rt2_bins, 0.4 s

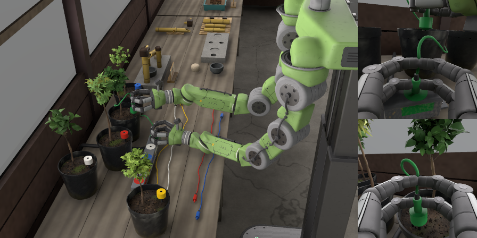R 715 -146 1015, 93 36 3, 36 -93 -2, 0, tips 20 -5 133, 18 6 133, -18 11 130, -18 -11 131. L 626 -115 895, 97 -22 3, -22 -97 2, 0, tips 18 7 131, 18 -4 130, -18 -13 129, -18 9 129. Base. Camera 237 1350 1969, 15 -81 -56, -99 -15 -4

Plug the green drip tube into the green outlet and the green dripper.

0 130 127 137 128 128 128 255 128 128 128 128 128 128 128 128 128 128 129 128 130 128 137 128 129 128 255 128 128 128 128 128 128 128 128 128 128 128 128 128 128 128
